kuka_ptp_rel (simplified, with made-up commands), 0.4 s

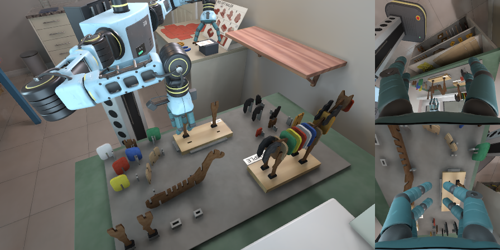R joints 94 81 -84 113 97 -98 -97, 405 -353 1000, -3 4 -100, -65 76 5, 19, tips 19 -18 131, 19 18 131, -19 18 131, -19 -18 131. L joints 94 100 -80 127 -62 86 38, 340 303 1036, 6 -42 -91, 99 14 0, 112, tips 19 66 131, 19 -66 131, -19 -66 131, -19 66 131. Torso joints 680. Base. Camera 583 -768 1419, -26 68 -68, 95 29 -7

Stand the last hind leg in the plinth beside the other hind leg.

R: PTP_REL {A1 -2.53, A2 4.45, A3 1.11, A4 -11.92, A5 -3.20, A6 0.71, A7 -16.17}
R: GRIP(19.4)
